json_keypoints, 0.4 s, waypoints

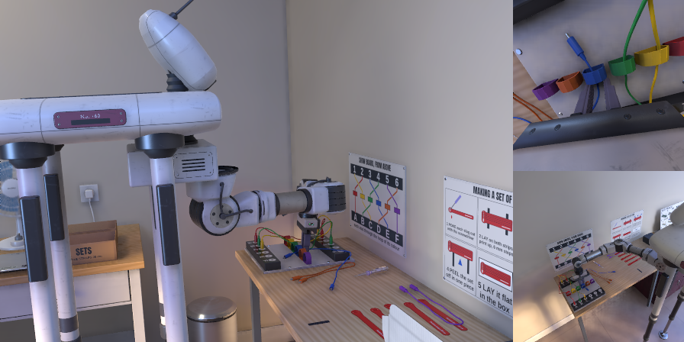R 632 456 30, -10 2 -99, 9 100 1, 20. Base. Camera 47 -1252 608, 23 96 -16, 97 -24 -5
{"arm": {"points": [644.1, 453.6, 149.9, 630.3, 436.2, 30.3, 633.7, 475.6, 30.7]}, "base": [0.0, 0.0, 0.000]}

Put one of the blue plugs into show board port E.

{"arm": {"points": [639.8, 453.6, 211.7, 626.6, 436.1, 92.0, 632.8, 475.3, 92.2]}, "base": [0.0, 0.2, 0.000]}
